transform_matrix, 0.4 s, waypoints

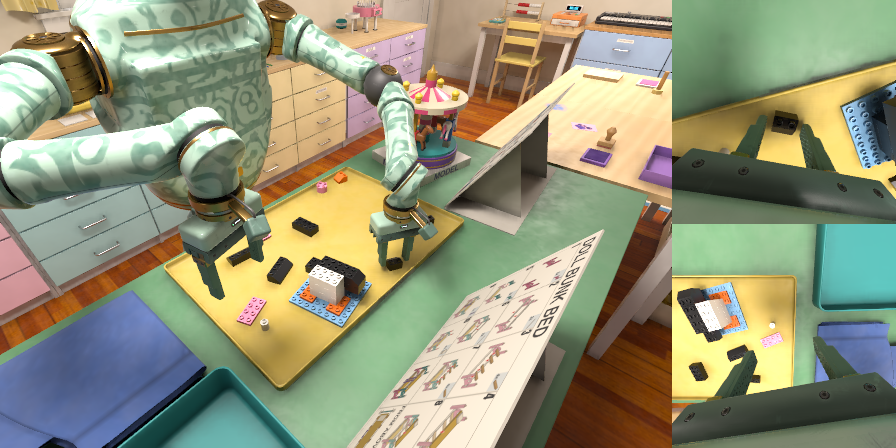R 499 -209 197, 0 1 -100, 22 -98 -1, 79. L 562 130 31, 0 -1 -100, -47 -88 1, 47. Base. Camera 883 -386 598, -55 56 -62, 72 69 -1
right matrix: 0.975 0.221 -0.005 0.499 0.221 -0.975 0.007 -0.209 -0.003 -0.007 -1.000 0.197; gripper: 0.079
left matrix: 0.881 -0.474 0.000 0.562 -0.474 -0.881 -0.008 0.130 0.004 0.007 -1.000 0.031; gripper: 0.047
base: 0.000 0.000 0.000

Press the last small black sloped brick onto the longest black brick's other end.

right matrix: 0.975 0.221 -0.005 0.498 0.221 -0.975 0.006 -0.209 -0.003 -0.007 -1.000 0.197
left matrix: 0.880 -0.474 -0.001 0.562 -0.474 -0.880 -0.008 0.130 0.003 0.007 -1.000 0.025
